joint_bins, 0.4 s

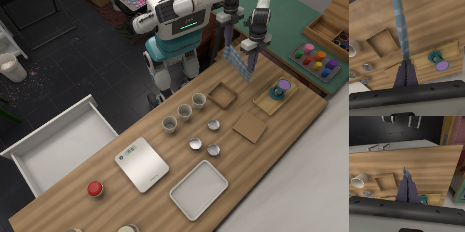R joints 135 -6 -91 81 -60 91 -94, 360 112 1095, 26 1 -97, -2 100 0, 2. L joints 134 18 -116 73 -59 84 -132, 551 114 1096, 26 1 -97, -1 100 0, 2. Torso joints 281. Base. Camera 964 -538 1932, -39 22 -90, 47 88 1

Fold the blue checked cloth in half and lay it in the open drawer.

128 128 128 128 128 128 130 2 128 128 128 128 128 128 128 0 128 113 129 82
